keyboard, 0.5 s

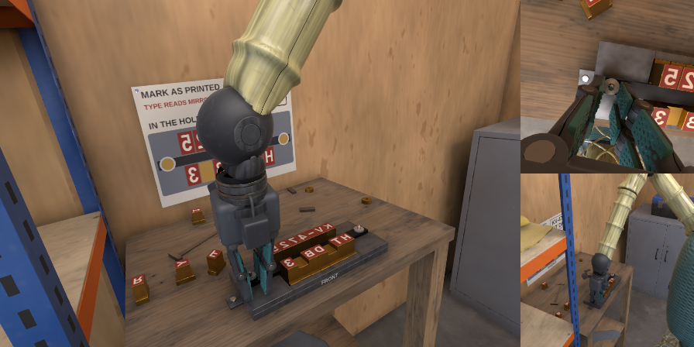R -42 268 317, -4 99 11, 94 0 34, 18. Base. Camera 316, -4 32 95, 99 11 0

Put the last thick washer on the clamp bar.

> f1 z18
